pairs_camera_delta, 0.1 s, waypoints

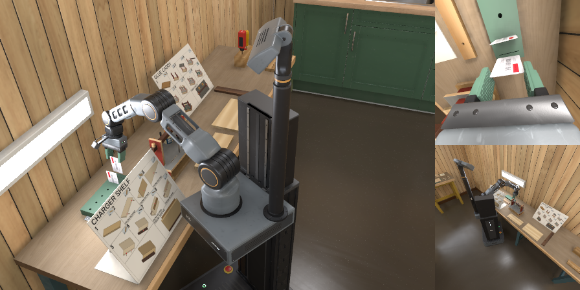R -446 52 1870, -5 89 45, -89 -25 38, 53. Base. Camera 1305, -5 -79 -61

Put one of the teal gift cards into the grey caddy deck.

position x=+15 y=-36 z=-23 rotation rx=-0.3 ry=+6.9 rz=+4.2 grip=-3 | base forward=+1 left=+0 turn_left=-0.1
